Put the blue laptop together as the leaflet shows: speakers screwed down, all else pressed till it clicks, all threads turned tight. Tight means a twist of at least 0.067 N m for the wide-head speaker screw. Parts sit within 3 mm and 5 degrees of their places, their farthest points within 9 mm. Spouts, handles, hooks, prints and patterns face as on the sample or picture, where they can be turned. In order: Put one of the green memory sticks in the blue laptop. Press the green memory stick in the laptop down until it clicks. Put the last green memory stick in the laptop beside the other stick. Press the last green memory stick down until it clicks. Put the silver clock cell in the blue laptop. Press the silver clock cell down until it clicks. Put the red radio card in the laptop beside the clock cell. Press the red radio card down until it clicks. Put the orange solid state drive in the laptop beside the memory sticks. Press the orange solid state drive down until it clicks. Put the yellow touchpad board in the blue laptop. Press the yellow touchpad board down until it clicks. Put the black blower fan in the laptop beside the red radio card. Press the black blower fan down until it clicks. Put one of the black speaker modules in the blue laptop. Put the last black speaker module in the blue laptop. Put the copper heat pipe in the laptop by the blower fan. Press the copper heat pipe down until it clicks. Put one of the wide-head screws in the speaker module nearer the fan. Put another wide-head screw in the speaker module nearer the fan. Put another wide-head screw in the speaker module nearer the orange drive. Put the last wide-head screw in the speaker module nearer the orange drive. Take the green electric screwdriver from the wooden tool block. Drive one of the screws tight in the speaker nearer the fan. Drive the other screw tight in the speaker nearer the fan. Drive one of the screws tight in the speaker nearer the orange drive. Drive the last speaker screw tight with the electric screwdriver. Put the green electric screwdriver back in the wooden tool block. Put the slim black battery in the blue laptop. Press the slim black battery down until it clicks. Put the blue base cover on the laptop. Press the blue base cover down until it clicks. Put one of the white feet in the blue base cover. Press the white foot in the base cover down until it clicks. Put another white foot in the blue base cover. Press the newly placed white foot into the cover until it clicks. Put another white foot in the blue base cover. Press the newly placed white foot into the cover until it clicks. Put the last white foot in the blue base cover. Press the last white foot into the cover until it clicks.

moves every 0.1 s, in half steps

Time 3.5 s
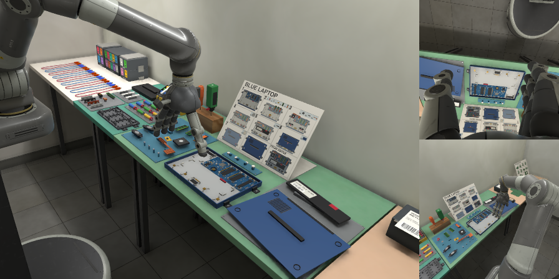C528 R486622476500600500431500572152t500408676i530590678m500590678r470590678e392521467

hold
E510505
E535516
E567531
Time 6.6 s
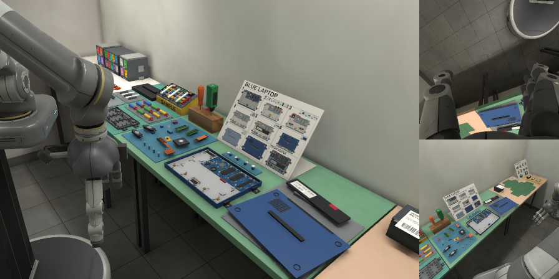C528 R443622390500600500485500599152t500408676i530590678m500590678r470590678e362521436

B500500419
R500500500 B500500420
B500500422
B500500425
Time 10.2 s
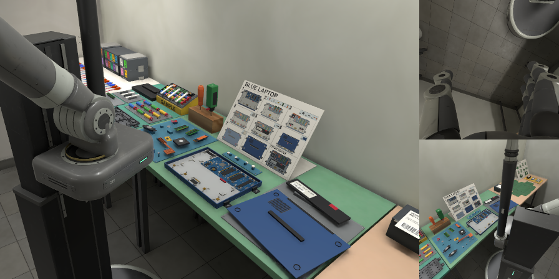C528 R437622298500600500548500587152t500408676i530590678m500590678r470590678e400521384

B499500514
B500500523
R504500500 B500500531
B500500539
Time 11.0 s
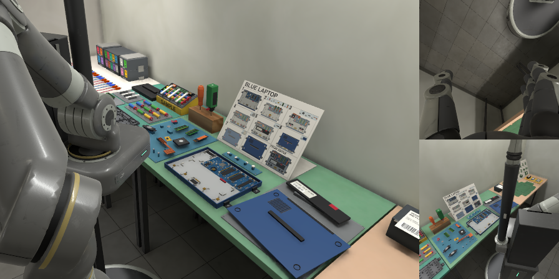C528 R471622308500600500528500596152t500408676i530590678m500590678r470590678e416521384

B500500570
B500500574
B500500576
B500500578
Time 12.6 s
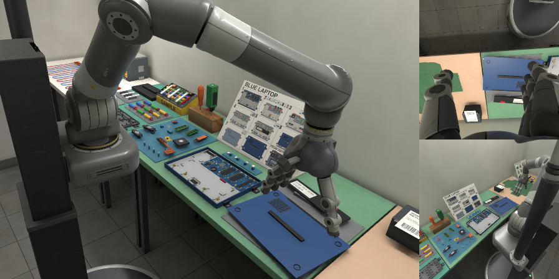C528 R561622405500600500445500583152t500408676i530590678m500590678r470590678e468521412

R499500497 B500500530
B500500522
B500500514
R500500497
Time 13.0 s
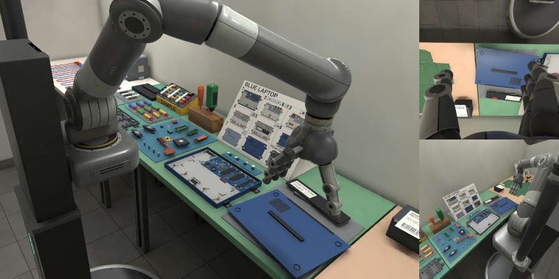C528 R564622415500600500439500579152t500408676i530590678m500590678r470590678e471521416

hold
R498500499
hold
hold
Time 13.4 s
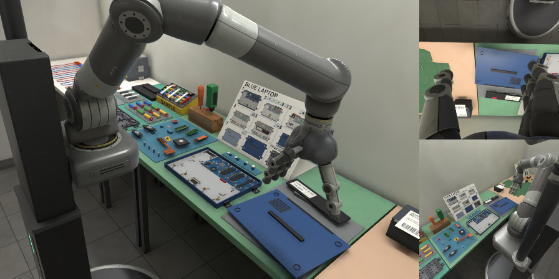C528 R564622415500600500439500579152t500408676i530590678m500590678r470590678e470521416

hold
hold
R500500503
R501500508
R503502512
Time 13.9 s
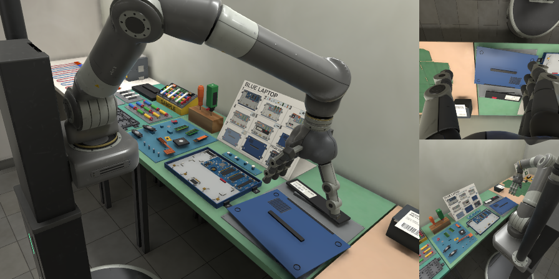C528 R564622416500600500439500579152t500408676i530590678m500590678r470590678e471521416

R502502517
R504502521
R505502526499498502500
R505502532e512496520
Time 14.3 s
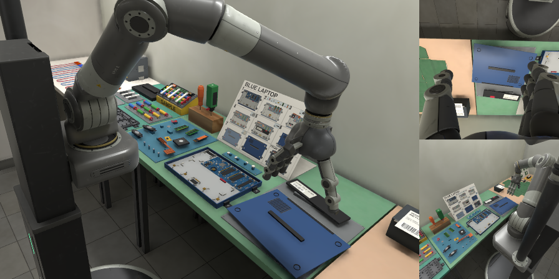C528 R565623421499600500438500578152t500408676i530590678m500590678r470590678e472521418

R506504538e511494521
R505502542e512496520
R504504544502498501500e512498520
R505504549500498503500e514498524
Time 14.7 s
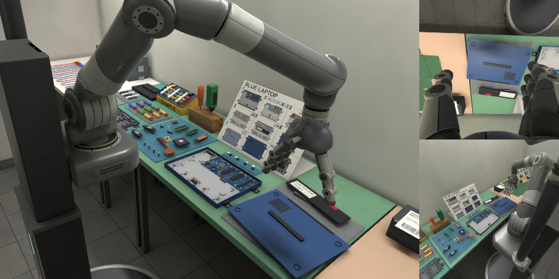C528 R566624431498600500437499578152t500408676i530590678m500590678r470590678e475520422

R505504555499498502500e515496527
R505504559e514494528
R501504561499498502500e514494531
R500506566e514496534
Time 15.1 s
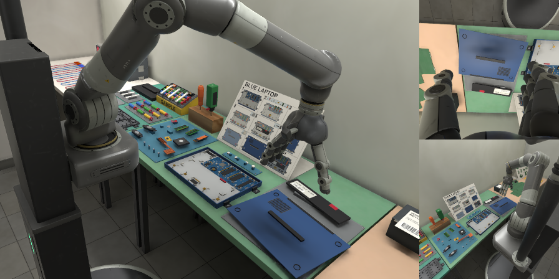C528 R567625444497600499436499577152t500408676i530590678m500590678r470590678e478519429

R500506568e513496535
R498506572499498502500e512494537
R495504575e512494540
R493504578499498502500e509494540
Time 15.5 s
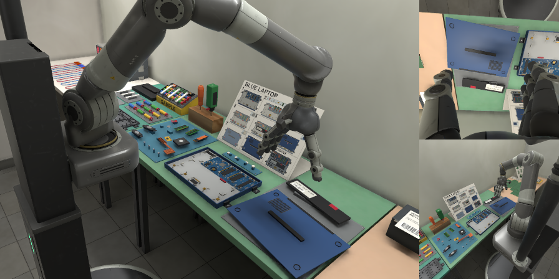C528 R566626458496600498436499577152t500408676i530590678m500590678r470590678e481518437

R489504580e508494542
R486506580499498502500e507492543
R483506583e506492545
R482504585500498500500e502492547
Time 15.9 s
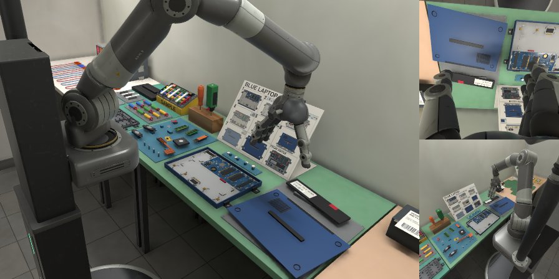C528 R563627478495600497435499576152t500408676i530590678m500590678r470590678e483517447

R478504584498498499500e500494548
R474504586497498500500e499494547
R471504586e498494549
R469504585500498500500e495492549
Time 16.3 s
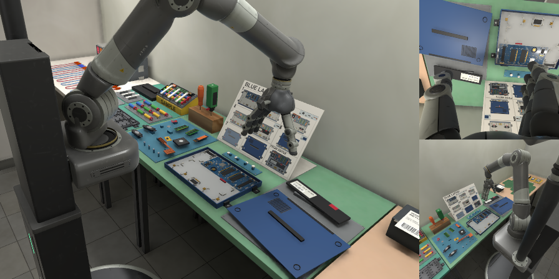C528 R557628497495600495434501575152t500408676i530590678m500590678r470590678e482515458

R464502586500498500500e492492549
R461502583e490492548
R456504582498500499500e486492547
R456502580498498499500e483492548
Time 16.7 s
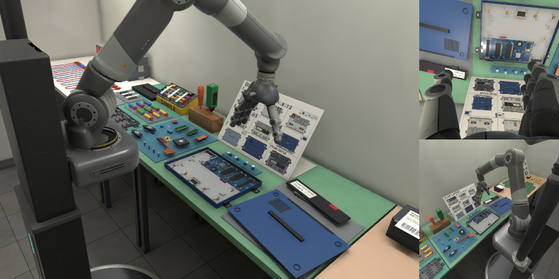C528 R549629513496600494433502575152t500408676i530590678m500590678r470590678e480513469

R451500579e482492546
R449502579e480492545
R447502575498500499500e478494544
R444500573e475494542
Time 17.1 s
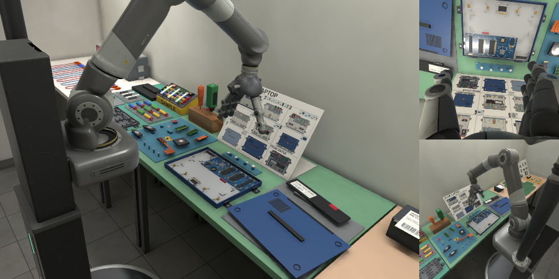C528 R537629533497600493433503574152t500408676i530590678m500590678r470590678e476512479

R442500569501500498500e473492538
R441500566501500498500e472492536
R440500565e470492535
R436498562501500498500e470494532
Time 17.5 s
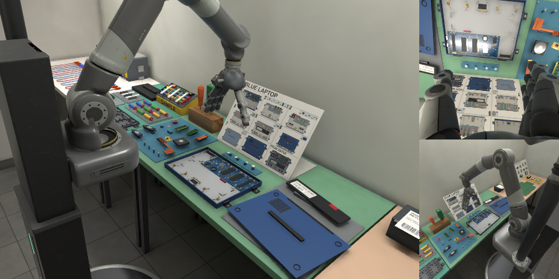C528 R525630546498600493433503574152t500408676i530590678m500590678r470590678e469510488

R436498556e468492528
R437498552e468494528
R437498552501500498500e468494525
R434498550e467494523
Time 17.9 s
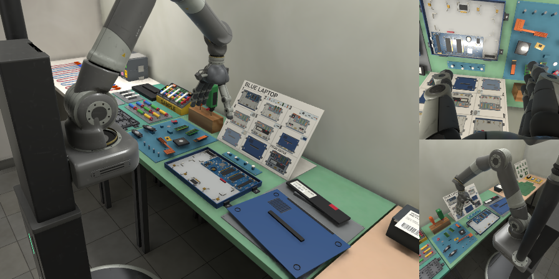C528 R509629559499600494433504574152t500408676i530590678m500590678r470590678e462509494

R434498542e467492520
R436498539503500500500e467494520
R438498538503502500500e468494515
R437496535e469494514
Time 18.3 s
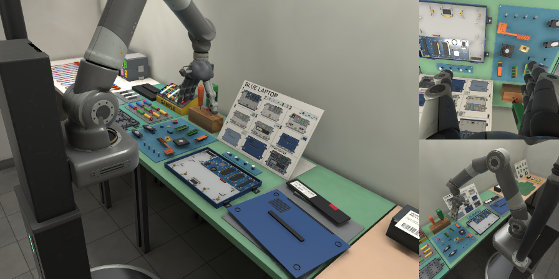C528 R497629567500600495434504575152t500408676i530590678m500590678r470590678e455507498

R438496531501500498500e470494512
R439498529503500500500e470494509
R442498526e470496509
R446496524e471496508
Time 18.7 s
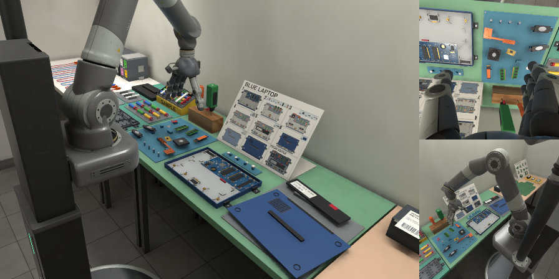C528 R482628574500600496434503575152t500408676i530590678m500590678r470590678e448506501

R448496521503502500500e474496505
R448498518e476494502
R451498515e478496503
R455498516e478496503
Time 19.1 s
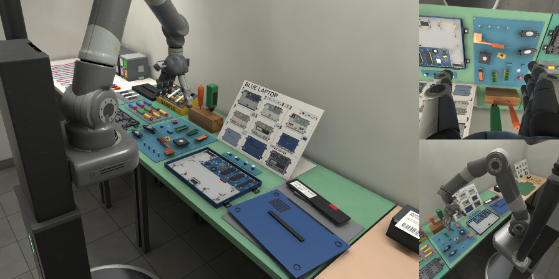C528 R470628578501600497435502576152t500408676i530590678m500590678r470590678e442505502

R456498514502500501500e479496501
R459496511e481496498
R463496509503500500500e483496499
R468498508e486496499
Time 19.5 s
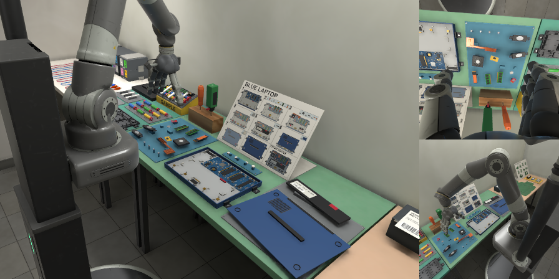C528 R463627581501600499435501576152t500408676i530590678m500590678r470590678e438505502

R471498505e487498500
R474498505502502501500e488498499
R476498504e490498500
R479498504e492500501
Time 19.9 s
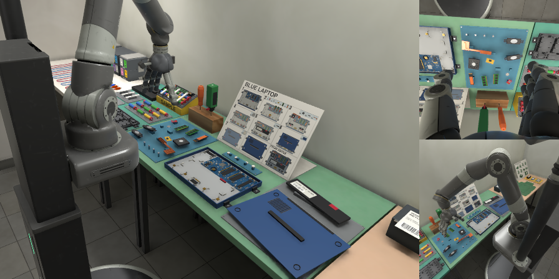C528 R456627582500600500436500577152t500408676i530590678m500590678r470590678e435504502

R485500503e493500499
R489500501
R493500499
R496498499
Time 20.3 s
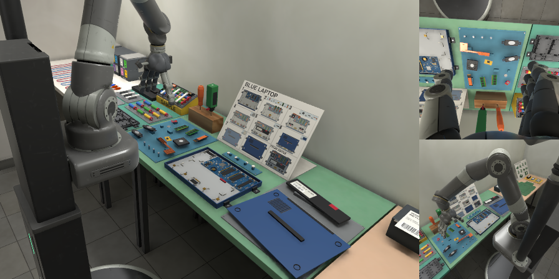C528 R454627582500600500436500577152t500408676i530590678m500590678r470590678e434504502

hold
R500500500
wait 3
Ri500505498r500505498
Ri500516492r500516492
